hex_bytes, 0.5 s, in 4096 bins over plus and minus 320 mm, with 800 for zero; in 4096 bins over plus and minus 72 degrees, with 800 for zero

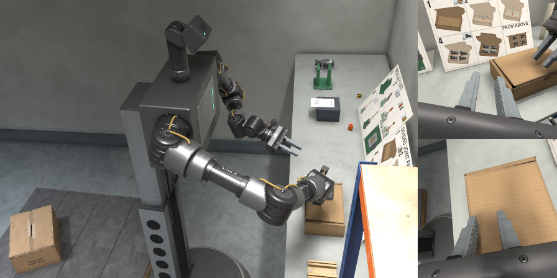R 320 1291 1258, 9 77 63, 99 2 -17, 29. L 276 1224 1454, 83 31 -46, -54 29 -79, 24. Base. Camera 1394, -5 62 79, 100 7 0

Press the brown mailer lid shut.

7B77BF85A7FC8077FEFF5800800800800800800C7E800800800
